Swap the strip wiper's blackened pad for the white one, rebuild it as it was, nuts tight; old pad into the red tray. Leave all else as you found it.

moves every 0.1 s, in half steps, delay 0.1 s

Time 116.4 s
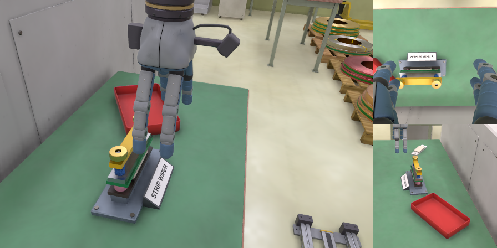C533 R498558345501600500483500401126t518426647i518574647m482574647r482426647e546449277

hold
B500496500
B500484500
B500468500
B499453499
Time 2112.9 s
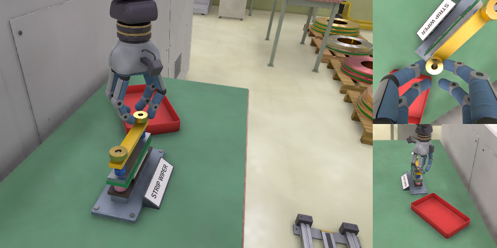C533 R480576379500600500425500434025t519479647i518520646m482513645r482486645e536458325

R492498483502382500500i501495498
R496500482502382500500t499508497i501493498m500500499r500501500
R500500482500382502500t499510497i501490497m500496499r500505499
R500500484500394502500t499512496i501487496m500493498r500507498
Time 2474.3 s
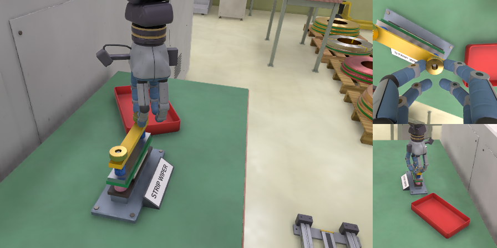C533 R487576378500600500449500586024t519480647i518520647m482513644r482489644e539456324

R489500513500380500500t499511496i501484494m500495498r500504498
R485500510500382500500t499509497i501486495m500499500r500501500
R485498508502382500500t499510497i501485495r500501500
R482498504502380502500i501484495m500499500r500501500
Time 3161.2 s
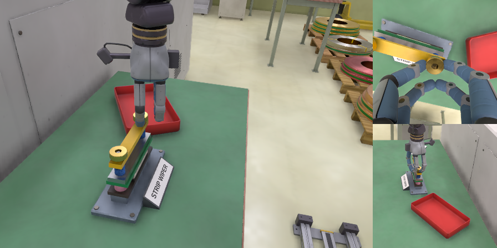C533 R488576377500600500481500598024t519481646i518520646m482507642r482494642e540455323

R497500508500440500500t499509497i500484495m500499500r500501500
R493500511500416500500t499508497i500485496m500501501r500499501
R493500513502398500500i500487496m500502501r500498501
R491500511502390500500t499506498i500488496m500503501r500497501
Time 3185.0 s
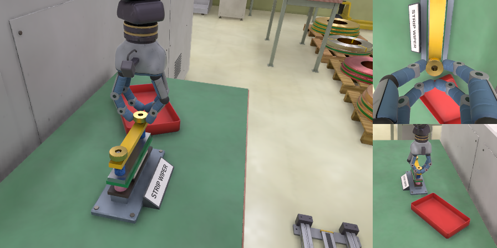C533 R483576380500600500400500500023t519480646i518520646m482506642r482493642e537458326

R483500494502382500500t499507497i502489496m500503500r500497501
R485500490502382500500t499506498i502490497m500504501r500496502
R486500487500380500500t499507498i502491497
R492500483500380500500t500510496i502486495m500498499r500502499
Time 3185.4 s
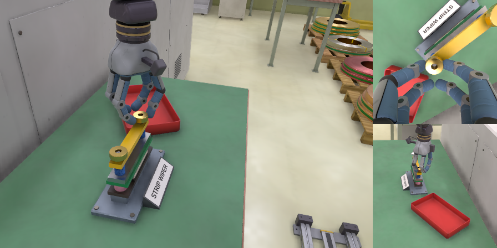C533 R480576378500600500440500420025t519479646i518520647m482509643r482490643e535458325

R492500483502382502500t500513496i502484494m500494498r500506497
R498500482502382500500i502484494
R500498482500384500500i502484494
R500500484500402500500t498512496i502485495
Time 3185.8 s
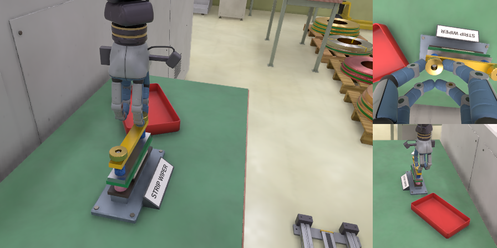C533 R479576375500600500518500402024t520480646i518520646m482506642r482493642e535457323

R505500489500428502500t499511496i502486496m500499500r500501500
R501500494500460502500t498510497i502488497m500501501r500499501
Rt499508497i502490497m500503501r500498501
Ri502491497m500503501r500497501
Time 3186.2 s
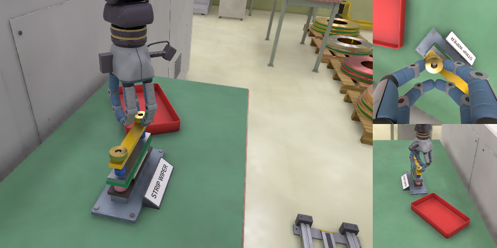C533 R480576373500600500558500418024t519479647i518520647m482507643r482492643e536457322

Rt500506498i502493498m500504502r500496502
Rt500505498i502495498m500503501r500497501
R500500500500506500500t500502500i501498500m500499500r500501500
R498500502500514500500t499500500i500499500m500498499r500502499
R498500504500528500500t500499500i500501500m500498499
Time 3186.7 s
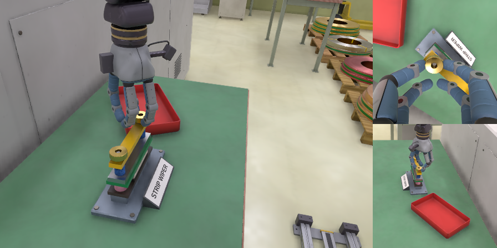C533 R480576373500600500555500417026t519478647i518520647m482510644r482489644e536457322

R497500506500544500500m500500499r500500499
R497500510500572498500t500499500i500501500m500501500r500499500
R498500514498598498500t500497500i500503500m500504500r500497500
R500500516498610500500t500493500i500506500m500511502r500489502
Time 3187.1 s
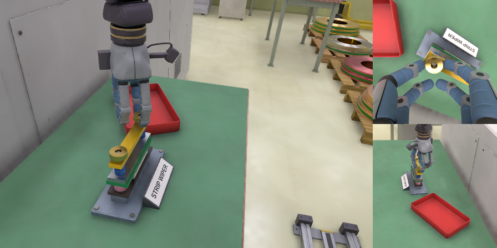C533 R479576375500600500520500402029t518477647i518522647m482509643r482490643e535458324

R502500518500614500500i500506500m500515503r500486503
R506502515500614500500t500497500m500514503r500486503
R510502515500614500500m500510502
R512500513498614500500r500495501
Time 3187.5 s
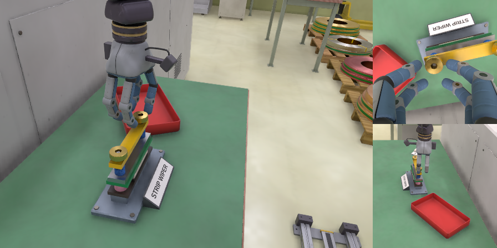C533 R480576378500600500444500417041t518471647i518528647m482523646r482476646e536458325

R513500511498614500500m500503500r500497500
R515500506498614500500t500501499r500498500
R517500504500614498500
R518500500500614498500m500501500
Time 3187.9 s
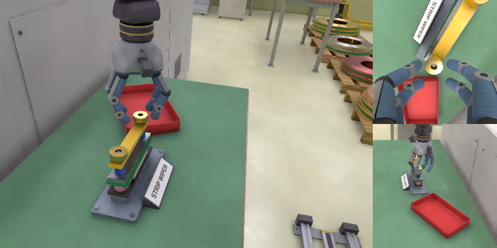C533 R482576380500600500402500483040t518472647i518528647m482527646r482472646e537458326

R518500498498614500500
R515500494498614500500
R515500490500614500500
R513500486500614500500
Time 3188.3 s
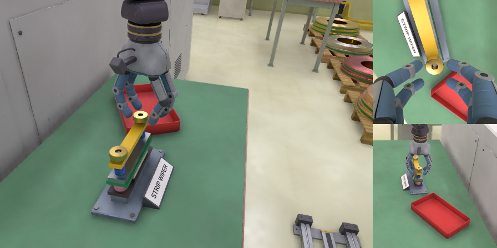C533 R486576380500600500414500550040t518472646i518528647m482528646r482472646e538457325

R509500487500606500500
R505502491498570500500
hold
hold
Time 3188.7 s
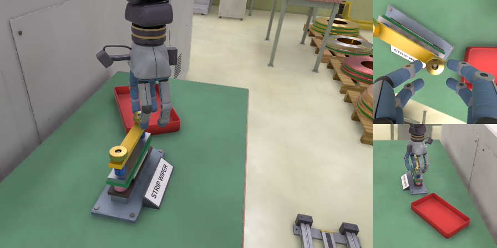C533 R488576377500600500467500594040t518472646i518528647m482528646r482472646e540456323

hold
Rt500501500i500497499m500499500r500501500
Rt500504500i500494499m500495500r500505500
Rt500508500m500492500r500508500
Rt500504500i500495500m500496500r500504500
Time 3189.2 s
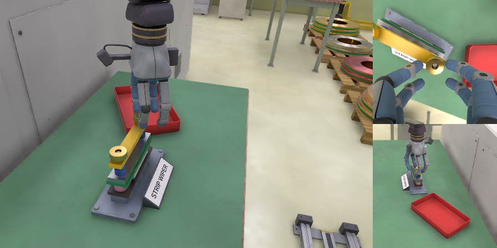C533 R488576377500600500467500594034t518474646i518525646m482526646r482474646e540456324

Rt500504500i500496500m500495500r500505500
Rt500499500i500499500m500499500r500501500
Rt500504499i500494498m500493498r500507498
Rt500508497i500488496m500489496r500512496
Rt500506499i500492498m500493498r500507498
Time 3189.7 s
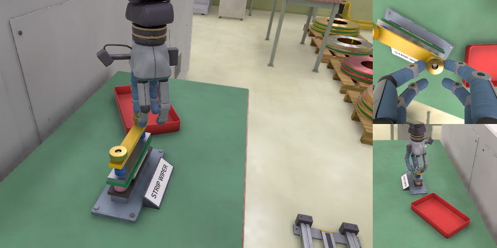C533 R487576377500600500467500594026t518479646i518522646m482516645r482484645e540456324

R500500502500490500500t500506499i500491498m500495499r500505499
R498500502500478500500
R497500506500458500500t500507498i500489497m500497500r500503500
R495500509502438500500
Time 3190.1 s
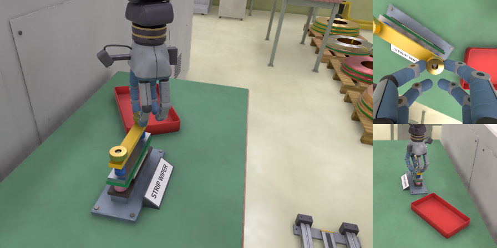C533 R487576378500600500453500588025t519480646i518521646m482512644r482489644e540456324

R491500511502414500500t500508497i500488496m500497499r500503499
R487500510502396500500t500506498i500491498m500501500r500499500
R485500508500386500500
R485498508500382500500t499507498i500490497m500501500r500499500
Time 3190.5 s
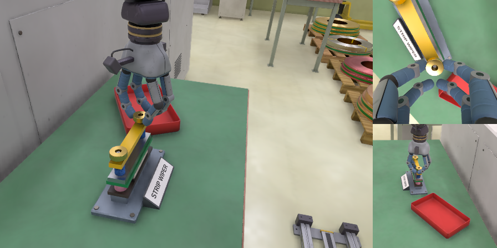C533 R485576379500600500412500548024t519480646i518520646m482510643r482490643e539457325

R483500506502382500500t499509497i500488496m500497499r500502499
R482500500502382502500r500503499
R482500498502382502500t499510497i500487496m500496499r500504499
R483500492500382500500i501489497m500499500r500502500
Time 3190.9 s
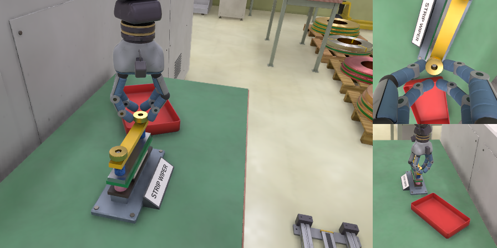C533 R482576380500600500409500459024t519480646i518520646m482508643r482492643e536458326

R485498490502382500500i501488496m500499500r500502500
R486500487502382500500i501488496m500499500
R490500485502382502500t499509497i501490496m500501500r500499500
R492500485500382502500t499508497i501491497r500498500
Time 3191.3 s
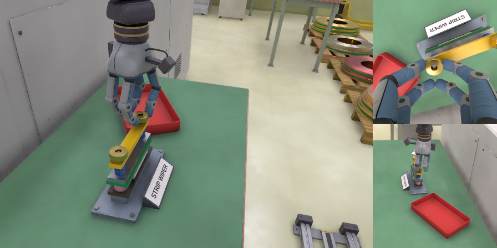C533 R479576377500600501468500405024t519480647i518520646m482508643r482493643e535458324

R500498482500380500500t499507498i501494498m500504501r500495501
R500500482500384500500i501492498m500503501r500497501
R502500484502404500500t499509497i501489497m500499500r500501500
R505500489500430500500t499508497i501491497m500500501r500500501
